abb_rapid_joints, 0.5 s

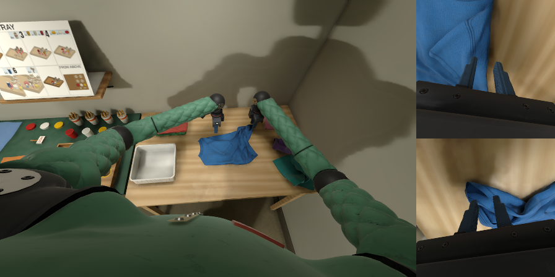R joints 37 19 -47 76 38 -94 -75, 828 -118 861, -2 -2 -100, -93 -36 3, 28. L joints 39 28 -60 88 53 -91 -27, 733 109 865, -12 -4 -99, 96 25 -12, 31. Torso joints 932. Base. Camera 135 17 1678, 53 13 -84, 23 -97 0
T_ROB_R: MoveAbsJ [37.3,18.8,-46.5,76.4,37.7,-94.0,-75.1], vmax, fine, tool0;
T_ROB_R: g_MoveTo 27.6;
T_ROB_L: MoveAbsJ [39.2,28.4,-59.7,88.5,53.1,-91.4,-26.7], vmax, fine, tool0;
T_ROB_L: g_MoveTo 30.9;
Set_torso [932.2];
Set_base [0.0,0.0,0.0];

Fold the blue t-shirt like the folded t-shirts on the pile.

T_ROB_R: MoveAbsJ [41.2,14.3,-48.4,66.2,38.6,-93.1,-80.8], vmax, fine, tool0;
T_ROB_L: MoveAbsJ [34.7,33.0,-58.1,91.5,53.2,-89.1,-23.6], vmax, fine, tool0;
